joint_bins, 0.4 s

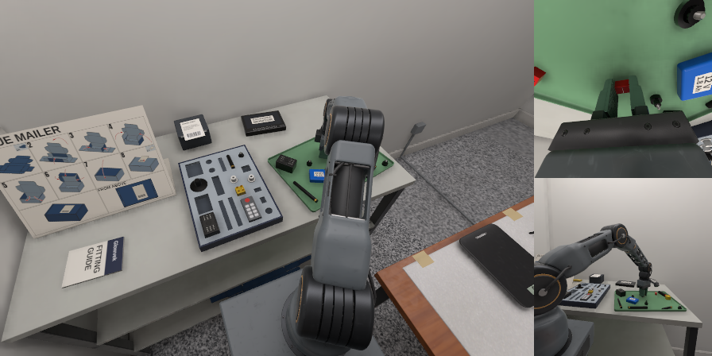R joints 32 53 70 0 57 93, 545 -307 30, 0 1 -100, -81 59 0, 21. Torso joints 469. Base. Head -21 50. Camera 12 138 672, 60 -23 -77, -36 -93 0

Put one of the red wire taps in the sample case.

122 96 154 128 133 124 0 128 128 128 128 128 128
